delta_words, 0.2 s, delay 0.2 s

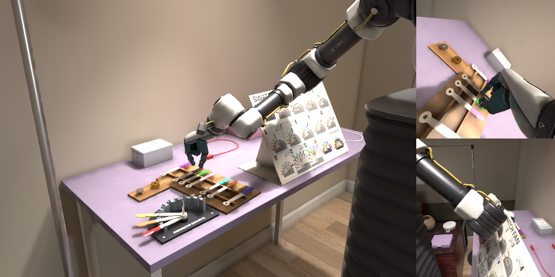R -41 441 987, 1 100 9, -82 -5 57, 5, tips 15 32 124, 16 61 126, 6 44 74, -10 40 66, -22 39 60. Base. Camera 508, 0 34 94, 100 1 0

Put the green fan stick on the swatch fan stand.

R right 12 down 14 away 12 tipnear 4 cw 8 tipleft 3 open 1t500500500i500500500m500500500l500500500 B500500500
